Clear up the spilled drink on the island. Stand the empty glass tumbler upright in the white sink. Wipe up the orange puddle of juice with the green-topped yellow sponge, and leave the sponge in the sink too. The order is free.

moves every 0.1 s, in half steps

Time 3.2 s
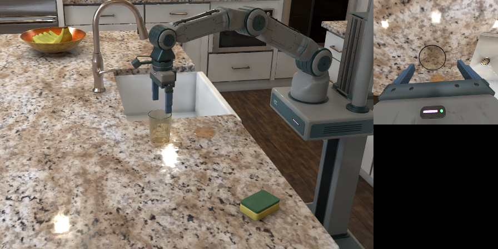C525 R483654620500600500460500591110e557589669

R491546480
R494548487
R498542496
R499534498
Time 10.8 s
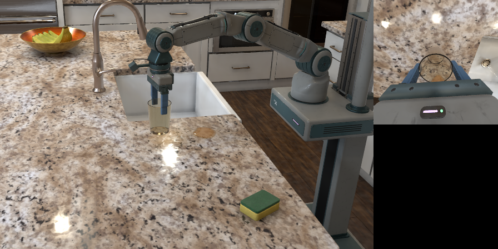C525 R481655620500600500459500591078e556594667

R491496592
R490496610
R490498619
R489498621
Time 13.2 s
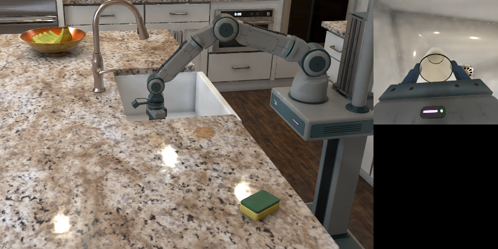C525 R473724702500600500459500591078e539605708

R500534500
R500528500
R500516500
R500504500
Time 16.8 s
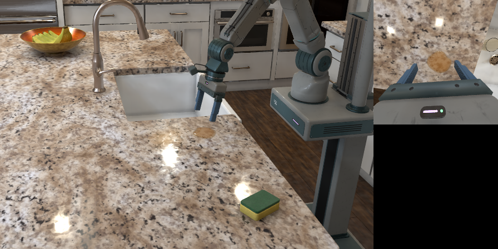C525 R522666631480597489452500588095e587554683

R555500398494498507500
R552500396494496507500
R549498395495496509500
R549498395495496509500
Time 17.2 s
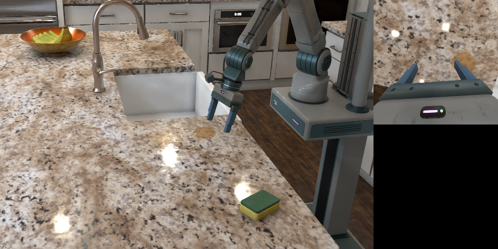C525 R533666610475596486450500587095e593555673

R548498393494496507500
R544500393494496507500
R538498391495496509500
R538498391495496509500
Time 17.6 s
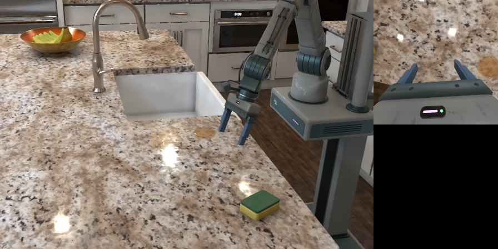C525 R541666588470594482448500585095e598560662

R538498391494496507500
R536498390494498507500
R533498389495498509500
R533500389495496509500
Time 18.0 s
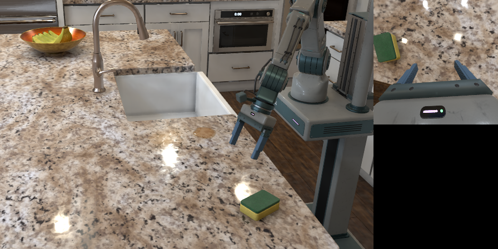C525 R548666569467592479447500585095e603567649

R533500389494496507500
R531500388494496507500
R531502388494496507500
R530506390493496510500
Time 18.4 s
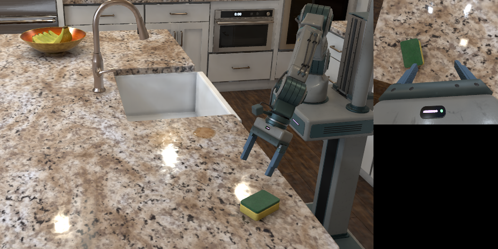C525 R555666543462589475444500583095e606579637

R525510399493496508500
R521514410494496507500
R512516433
R505518458
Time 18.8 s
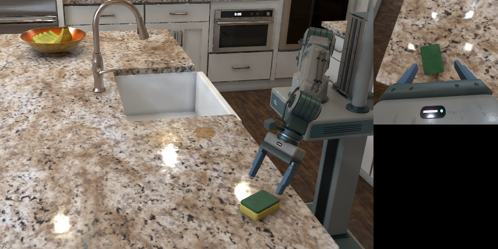C525 R558669527459587472443500582095e608596626

R499512483
hold
hold
R500498500
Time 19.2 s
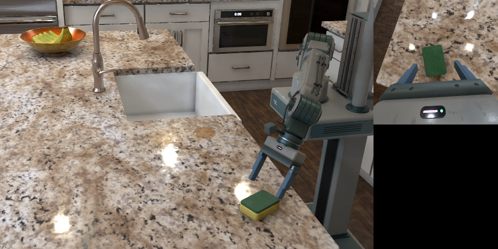C525 R558670526459587472443500582095e608600625

hold
hold
R495514494502492499500
R488530488503486497500
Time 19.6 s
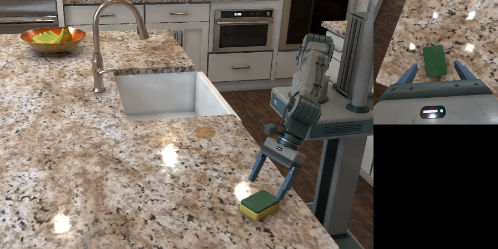C525 R558672525461587471440500580095e607601624

R482546484503484497500
R482548484503488497500
R487540486
R491528491
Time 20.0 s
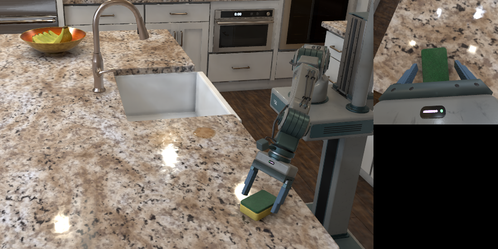C525 R554681522464589470435499576095e602612622

R496514495
hold
hold
hold
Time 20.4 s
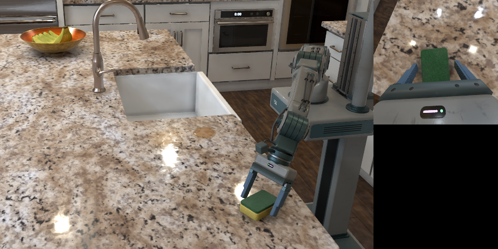C525 R554682521464588470435500576095e602614622

hold
R500498500500500500460
R500498500500500500460
R500500500500500500461
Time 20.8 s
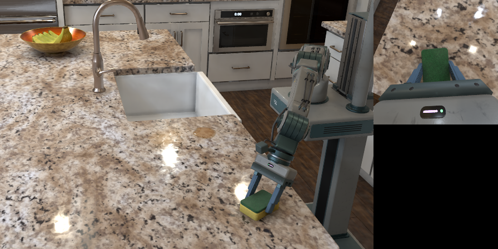C525 R554682521464588470435500576056e602614622

hold
R499498503
R495482513
R491464528500502500500
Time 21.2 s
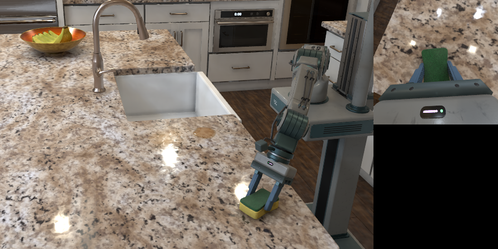C525 R554680523464588470435500576055e602612622

R482456558498508501500
R476462588500514500500
R469474606500516500500
R469484611499516498500
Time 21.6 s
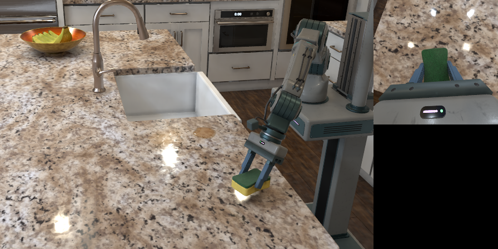C525 R549673540461588472442500581055e603591631

R469494611499518498500
R470496610502518499500
R468498609502518499500e501442546
R468496609502516499500e499446547
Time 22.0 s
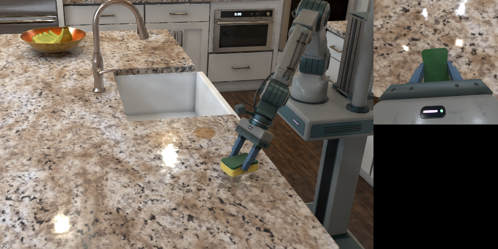C525 R542672562459588477452501588055e604576640

R469498611502516499500e501452546
R470498610502516499500e504456542
R470498608500518500500e505460540
R468496609500518500500e503464540
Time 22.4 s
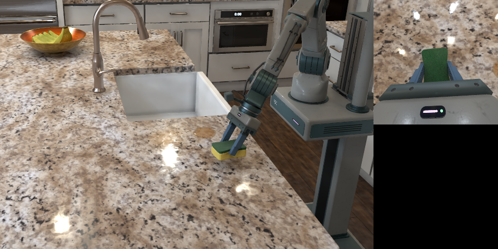C525 R536671584456588482462501593055e604566649

R469498611500518500500e502468539
R469500611502518499500e499472538
R470502608502518499500e498474534
R471506607502516499500
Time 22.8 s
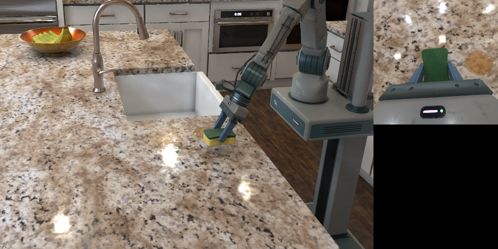C525 R531671603455588487473500596055e604560657

R472508598500514500500
R475512586500514500500
R483518560
R490520537
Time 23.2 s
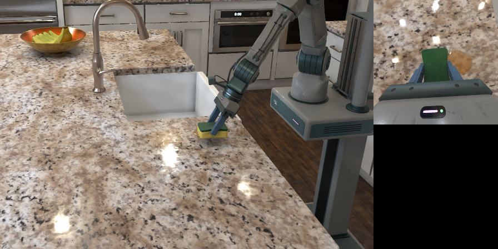C525 R526674621454588491481500598055e603558661

R496514515
hold
hold
hold
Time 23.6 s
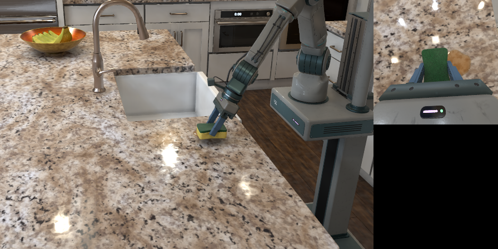C525 R525676622454588491481500598055e602558661

hold
R499518507
R496536515
R493540529
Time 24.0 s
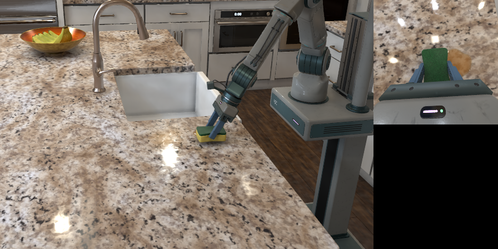C525 R525680624454588491481500598055e601560659

R492526541
R491512552
R490506560
R488504560
